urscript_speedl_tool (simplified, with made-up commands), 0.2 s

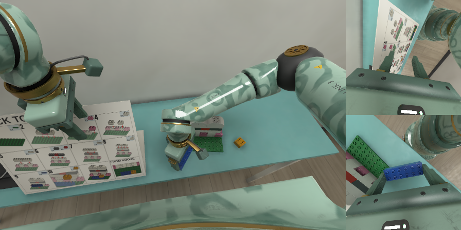R 39 557 187, 14 99 -9, -51 0 -86, 94. L -211 317 178, 0 100 1, 26 1 -97, 48. Base. Head -9 57. Camera 621, 0 84 54, 100 0 0

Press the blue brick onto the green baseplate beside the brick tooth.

right: speedl(in_tool([0.052, -0.034, 0.012, 0.22, -0.01, -1.32]), a=5)
right: rq_move(59)
left: speedl(in_tool([0.000, 0.000, 0.000, 0.00, 0.00, 0.00]), a=5)
left: rq_move(143)
set_base([0.000, 0.000, 0.00])
set_head([0.00, 0.00])
